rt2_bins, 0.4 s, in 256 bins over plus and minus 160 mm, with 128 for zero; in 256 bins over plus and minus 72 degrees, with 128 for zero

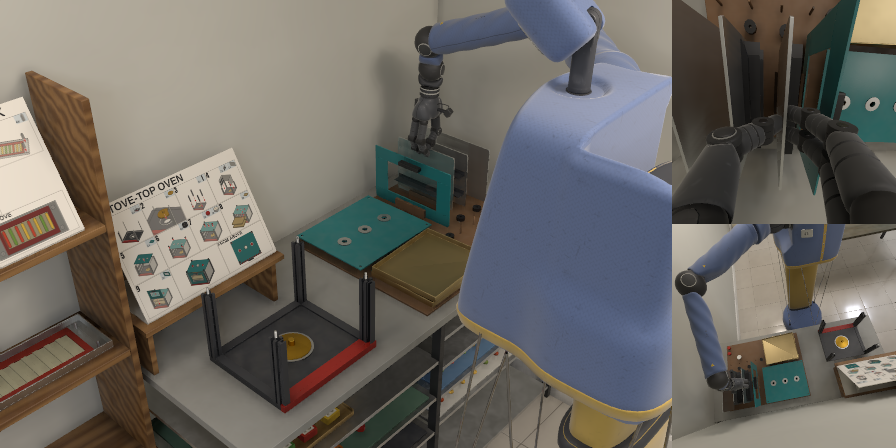R 865 -635 210, 0 6 -100, 1 100 6, 0, tips 0 -11 176, 15 9 178, -15 9 177. Base. Camera -581 1253 1440, 59 -60 -54, -72 -69 -2

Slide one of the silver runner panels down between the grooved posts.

0 128 128 185 128 128 128 255 128 128 128 128 128 128 128 128 128 128 128 128
